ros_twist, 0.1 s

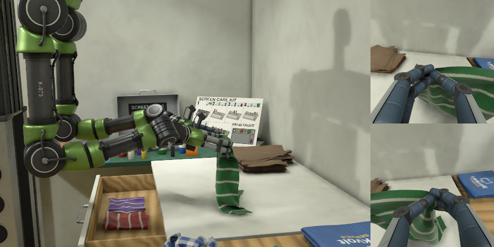R 603 -74 1029, 95 0 -31, 0 -100 0, 0, tips 0 -1 142, 12 3 146, -12 10 144. L 603 101 1029, 95 0 -31, 0 -100 0, 0, tips 0 4 144, 12 -5 146, -12 3 144. Base. Camera 292 -1324 1326, 14 98 -17, 99 -14 -2

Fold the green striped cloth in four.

right_twist: {linear: {x: 0.042, y: 0.002, z: 0.042}, angular: {x: 0.03, y: -0.03, z: -0.14}}
right_gripper: {position: 0.000}
right_thumb: {thumb_x: 0.000, thumb_y: 0.000, thumb_z: 0.000}
right_index: {index_x: 0.000, index_y: 0.000, index_z: 0.000}
right_middle: {middle_x: 0.000, middle_y: 0.000, middle_z: 0.000}
left_twist: {linear: {x: 0.043, y: 0.007, z: 0.037}, angular: {x: 0.00, y: 0.00, z: 0.00}}
left_gripper: {position: 0.001}
left_thumb: {thumb_x: 0.000, thumb_y: 0.000, thumb_z: 0.000}
left_index: {index_x: 0.000, index_y: 0.000, index_z: 0.000}
left_middle: {middle_x: 0.000, middle_y: 0.000, middle_z: 0.000}
cmd_vel: {linear: {x: 0.000, y: 0.000}, angular: {z: 0.00}}
